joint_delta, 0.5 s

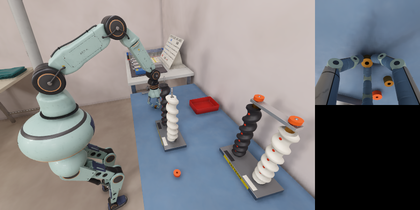R joints 0 50 94 -1 28 25, 503 1 18, 0 -1 -100, 92 -40 0, 18, tips 0 -18 146, 15 8 146, -14 8 146. Torso joints 269. Base. Camera 78 -774 619, 41 72 -56, 84 -53 -7

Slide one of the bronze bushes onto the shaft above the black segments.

R508429526512546481485t500507497i490495495m510494494 B500500500
